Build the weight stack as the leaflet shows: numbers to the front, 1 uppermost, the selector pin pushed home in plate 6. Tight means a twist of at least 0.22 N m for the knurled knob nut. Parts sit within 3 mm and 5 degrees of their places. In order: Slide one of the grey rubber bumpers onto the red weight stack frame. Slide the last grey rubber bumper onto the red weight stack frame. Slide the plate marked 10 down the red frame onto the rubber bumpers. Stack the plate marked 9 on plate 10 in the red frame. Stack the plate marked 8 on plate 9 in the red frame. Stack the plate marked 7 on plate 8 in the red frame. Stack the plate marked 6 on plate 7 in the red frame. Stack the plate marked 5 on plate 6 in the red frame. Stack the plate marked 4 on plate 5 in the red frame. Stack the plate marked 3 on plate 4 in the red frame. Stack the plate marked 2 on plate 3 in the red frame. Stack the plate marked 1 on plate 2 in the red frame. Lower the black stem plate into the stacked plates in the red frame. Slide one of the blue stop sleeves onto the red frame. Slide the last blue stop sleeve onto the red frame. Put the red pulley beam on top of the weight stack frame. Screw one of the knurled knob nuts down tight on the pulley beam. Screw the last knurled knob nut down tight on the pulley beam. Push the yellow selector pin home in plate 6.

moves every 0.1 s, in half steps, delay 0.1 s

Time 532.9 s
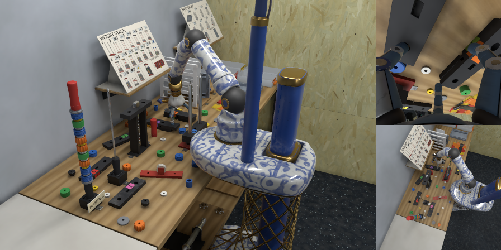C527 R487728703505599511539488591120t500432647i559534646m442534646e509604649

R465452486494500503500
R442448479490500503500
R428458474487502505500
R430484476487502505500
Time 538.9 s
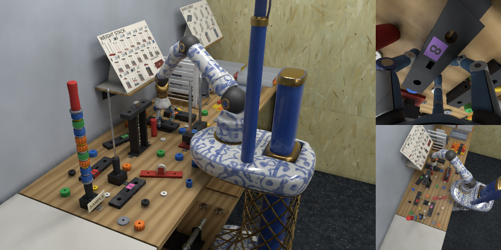C527 R467731696500600501540499592056t500453647i521519645m471516645e503610650

R500492500
R500490498
R500484498
R502476498498498502500
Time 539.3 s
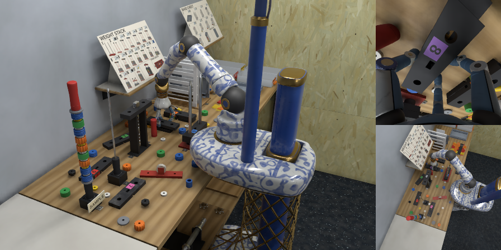C527 R467731696500600500541500591056t500453647i520519645m471516645e503610650

R504466496498496502500
R507458495498492500500
R511446491500484500500
R515434488500474500500
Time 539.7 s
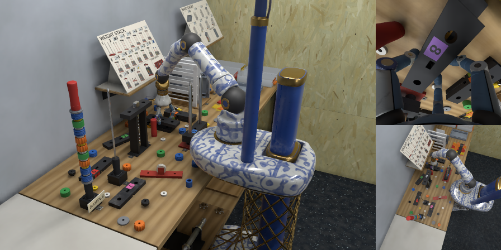C527 R467727696500600500539500592056t500453647i520519645m471516645e505607649

R524422481500464500500
R531416475498454500500
R538412470498442500500
R542410466500434498500
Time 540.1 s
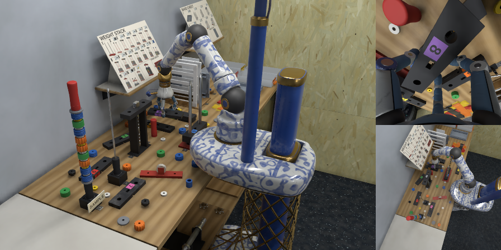C527 R472712692500600501513500599056t500453647i520519645m471516645e512596644

R544408465500430498500
R544408463498430498500
R540410468498436498500t500534489i492474491
R533408472498442498500
